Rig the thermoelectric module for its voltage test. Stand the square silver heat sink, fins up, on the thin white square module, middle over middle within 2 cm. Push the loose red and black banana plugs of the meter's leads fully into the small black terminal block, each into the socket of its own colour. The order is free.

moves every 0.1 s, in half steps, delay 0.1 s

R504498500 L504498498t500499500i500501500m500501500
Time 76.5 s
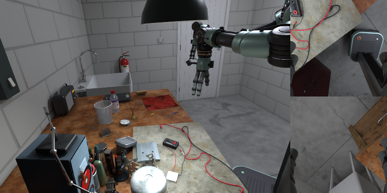C523 R604563607500600500439500421126t500425646i512574647m488574647e664532561 L564572438500600500561500579126t500575645i512426647m488426647e597518366

L490494504502498506500t500491500i500509500m500509500
L468488513508494514500t500488500i500512500m500512500
L443480524511490524500t500489500i500511500m500511500
L423474531515486533500t500492500i500511500m500511500
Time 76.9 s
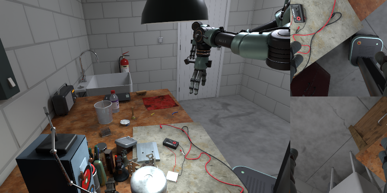C523 R604563607500600500439500421126t500425646i512574647m488574647e664532561 L559571440494600503559501581112t500565646i512436647m488436647e597520367

L413470533517482537500t500493500i500511500m500511500
L407468531517480539500t500494500i500511500m500511500
L405468529515480539500t500494500i500511500m500511500
L405468525513480538500t500494500i500504500m500504500
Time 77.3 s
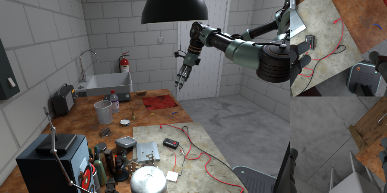C523 R604563607500600500439500421126t500425646i512574647m488574647e664531561 L540565447469594512547505588091t500557646i512449647m488449647e597530373

L403468521511478538500t500493500i500504500m500504500
L401468517511478538500t500492500i500504500m500504500
L402466513509478536500t500499500
L402464509507476536500t500487499i500514499m500514499
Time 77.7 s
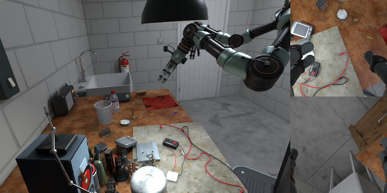C523 R604563607500600500439500421126t500425646i512574647m488574647e664532561 L518559451444582512532508595078t500549646i512454647m488454647e596542385

L406462505505476534500t500498500i500501500m500501500
L404460505505476532500i500501500m500501500
L402460503505478530500t500503500i500494500m500494500
L402460503505478530500
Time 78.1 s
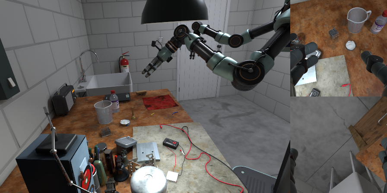C523 R604563607500600500439500421126t500425646i512574647m488574647e664532561 L497551452426568504513508599070t500545646i512459647m488459647e593549400

L404460501503480528500
L404458501503482526500
L402456499503482524500
L402456497503484522500
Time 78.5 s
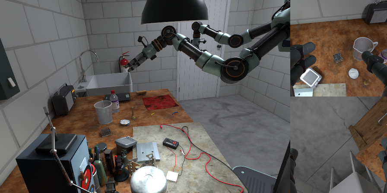C523 R604563607500600500439500421126t500425646i512574647m488574647e664532561 L476543452416554495498507600073t500546646i512456647m488456647e588547416

L404454493503484522500
L404452489501484522500
L410450487501486522500
L419446483501490520500
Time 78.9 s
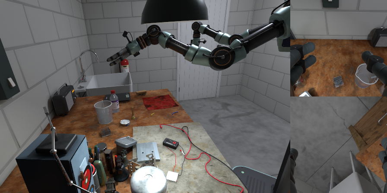C523 R604563607500600500439500421126t500425646i512574647m488574647e664532561 L455534451410541486486504599073t500546646i512456647m488456647e580537429

L429448484503492520500
L444454488501496516500
L466466493502500512500
L486478496
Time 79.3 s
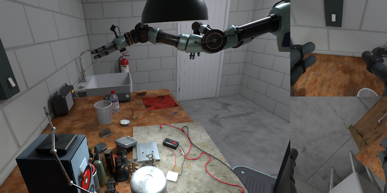C523 R604563607500600500439500421126t500425646i512574647m488574647e664532561 L441525448407531482482501598073t500546646i512456647m488456647e573519437

L502492496
hold
hold
hold
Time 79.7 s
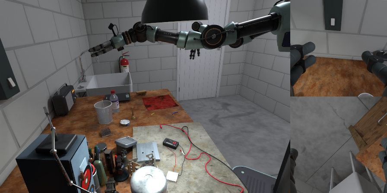C523 R604563607500600500439500421126t500425646i512574647m488574647e664532561 L439523448406529483482500598073t500546646i512456647m488456647e572515438

hold
R504500500 L506498498
R504506500e498502502 L508504498e498498506
R504514498e498510502 L508510498e498508506
R504522498e498518502 L508520500e498516506
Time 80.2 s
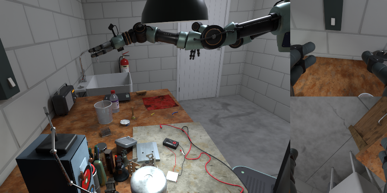C523 R604564607500600500439500421126t500425646i512574647m488574647e664532561 L439524448406529483482500598073t500546646i512456647m488456647e572515438

R502528500e498524502 L506526500e498522506
R502534500e498530502 L506532500e498528506
R504538500e498536502 L506538498e498534504
R504544498e498540502 L506544498e500536504
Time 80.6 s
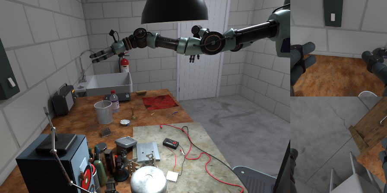C523 R604571607500600500439500421126t500425646i512574647m488574647e664538561 L439531448406529483482500598073t500546646i512456647m488456647e572521438

R504550498e500542500 L508548498e500538504
R504550498e500540500 L508546498e500538504
R504542500e498536502 L508538498e500534504
R504536500e498534502 L506534498e498532504
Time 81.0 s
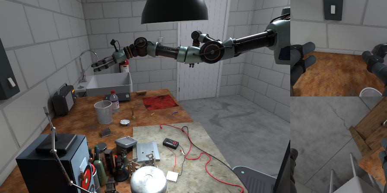C523 R604581607500600500439500421126t500425646i512574647m488574647e664548561 L439541448406529483482500598073t500546646i512456647m488456647e572530438

R504538500e498536502 L506536498e498532506
R504542500e498538502 L508540498e498536506
R504540500e498536502 L508538500e500536504
R502536500e498534502 L506536500e498532504
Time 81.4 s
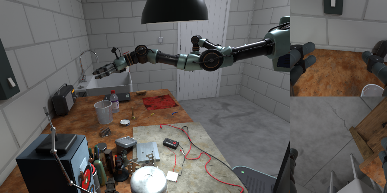C523 R604590607500600500439500421126t500425646i512574647m488574647e664556561 L439550448406529483482500598073t500546646i512456647m488456647e572539438

R502538498e498536502 L506538498e498532506
R504540498e498538502 L508538498e498534504
R504538500e498536502 L508536498e500534504
R504538500e498536502 L506536498e498534504
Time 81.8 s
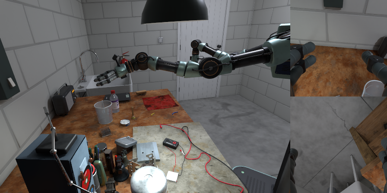C523 R604598607500600500439500421126t500425646i512574647m488574647e664565561 L439558448406529483482500598073t500546646i512456647m488456647e572547438

R504540500e498538502 L506538498e498536504
R502542500e498540502 L506540498e498536504
R502542500e498538502 L506540500e500538504
R504546498e498542502 L506542500e500538504
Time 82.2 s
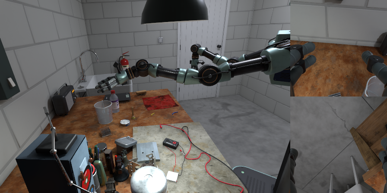C523 R604607607500600500439500421126t500425646i512574647m488574647e664573561 L439567448406529483482500598073t500546646i512456647m488456647e572556438

R504542498e498540502 L508538500e500538504
R504540498e498538502 L508538498e500536504
R502534500e498534502 L506534498e498532504
R502540500e498538502 L506540498e498534504
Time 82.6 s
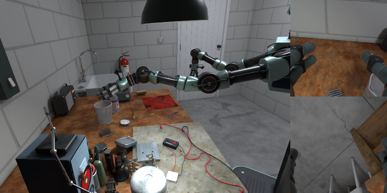C523 R604616607500600500439500421126t500425646i512574647m488574647e664582561 L439576448406529483482500598073t500546646i512456647m488456647e572565438

R502542500e498538502 L506538498e498536504
R504542500e498538502 L506538498e500536504
R504538500e498536502 L506534498e500534504
R504538498e498536502 L506536498e500534504
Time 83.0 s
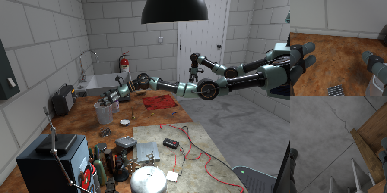C523 R604625607500600500439500421126t500425646i512574647m488574647e664591561 L439585448406529483482500598073t500546646i512456647m488456647e572574438

R504536498e498536502 L506536500e500534504
R502540498e498538502 L506538500e500536504
R502542500e498538502 L506538500e500538504
R502542500e498540502 L506540498e500538504
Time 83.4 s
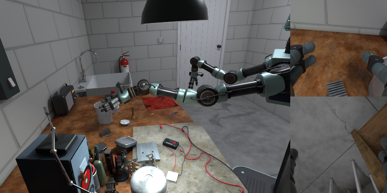C523 R604633607500600500439500421126t500425646i512574647m488574647e664600561 L439593448406529483482500598073t500546646i512456647m488456647e572582438

R504540500e498538502 L506538498e500538504
R504542500e498540502 L506542498e500538504
R504542500e498540502 L506540498e500538504
R502542500e498540502 L506540500e500538504
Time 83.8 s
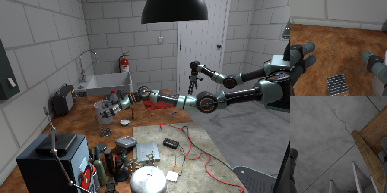C523 R604642607500600500439500421126t500425646i512574647m488574647e664609561 L439602448406529483482500598073t500546646i512456647m488456647e572591438

R502542500e498540502 L506540500e500538504
R502542498e498540502 L506540500e500538504
R502540498e498538502 L506538498e500536504
R502538500e498536502 L506536498e500534504
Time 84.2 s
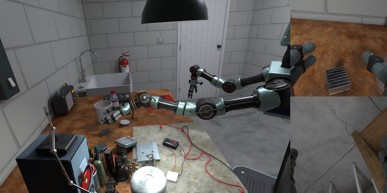C523 R604651607500600500439500421126t500425646i512574647m488574647e664618561 L439611448406529483482500598073t500546646i512456647m488456647e572601438

R504536500e498536502 L506536498e500536504
R504530500e498536502 L506530500e498534504
R502524500e496530504 L506520500e498528504
R502516500e498518502 L506512498e496518504
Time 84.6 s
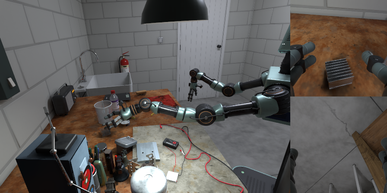C523 R604659607500600500439500421126t500425646i512574647m488574647e664626561 L439619448406529483482500598073t500546646i512456647m488456647e572609438

R502510498e498508502 L506508498e498506504
L506502498
hold
R504500500
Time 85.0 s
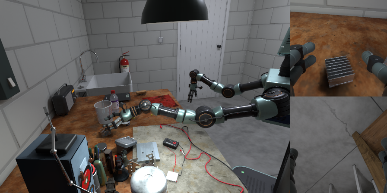C523 R604660607500600500439500421126t500425646i512574647m488574647e664629561 L440620448406529483482500598073t500546646i512456647m488456647e572612438

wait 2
L502510498500502500500
L498526498500506500500
L498540500500506500500
L500546500500504500500
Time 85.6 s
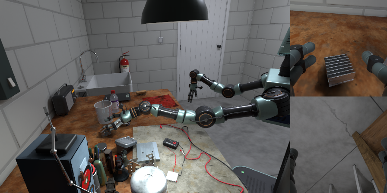C523 R604661607500600500439500421126t500425646i512574647m488574647e664629561 L439623448406529484484500599073t500546646i512456647m488456647e572612438

R502498500 L502542500
L504530500
L506514500
hold
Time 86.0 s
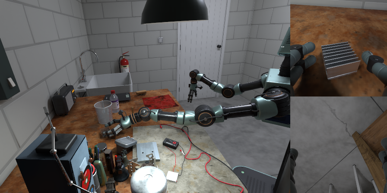C523 R604661607500600500439500421126t500425646i512574647m488574647e664629561 L438632448405529486485500599073t500546646i512456647m488456647e571610439

L508496498
hold
hold
hold
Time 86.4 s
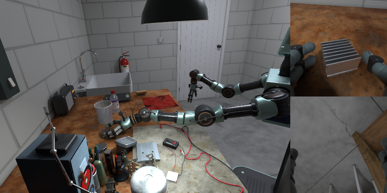C523 R604660607500600500439500421126t500425646i512574647m488574647e664629561 L438633448405529486485500599073t500546646i512456647m488456647e571611439

hold
Lt500496500i500505500m500505500
hold
Lt500496500i500505500m500505500
Lt500495500i500505500m500505500
Lt500495500i500505500m500505500
